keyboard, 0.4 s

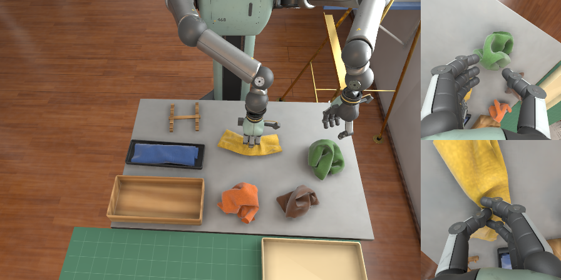R 123 1041 661, -2 100 -6, -11 -6 -99, 0, tips 0 -7 144, 23 -7 143, 0 10 148, -23 -5 143. L 413 915 624, 1 100 -9, 30 -9 -95, 39, tips 0 29 145, 23 -28 147, 0 -28 146, -23 -28 147. Base. Camera 1870, -3 84 54, 100 4 0

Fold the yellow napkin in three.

R> r7 L> x1
